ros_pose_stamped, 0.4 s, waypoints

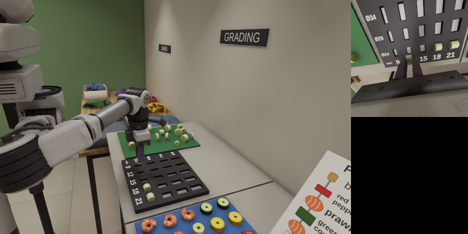R 535 -119 81, 0 0 -100, 8 -100 0, 14. Base. Camera 408 -770 492, 35 87 -36, 93 -36 3
pose: {position: {x: 0.5352, y: -0.1194, z: 0.0814}, orientation: {x: -0.999, y: -0.040, z: -0.002, w: 0.000}}
gripper: {position: 0.0139}
base: {forward: 0.0000, left: 0.0000, turn_left: 0.000}

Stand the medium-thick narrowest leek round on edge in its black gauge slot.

pose: {position: {x: 0.5369, y: -0.1641, z: 0.0572}, orientation: {x: -1.000, y: -0.007, z: -0.002, w: -0.001}}
gripper: {position: 0.0112}
base: {forward: 0.0000, left: -0.0002, turn_left: 0.000}
